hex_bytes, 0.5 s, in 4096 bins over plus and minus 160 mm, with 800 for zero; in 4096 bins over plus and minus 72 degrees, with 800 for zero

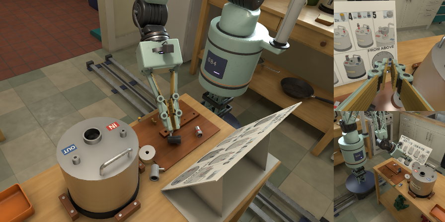R 61 521 499, 25 64 -72, -95 1 -32, 9. Camera 720, 6 69 72, 100 -9 0

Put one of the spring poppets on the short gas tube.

ADCCEB62679E7FE84BFFB
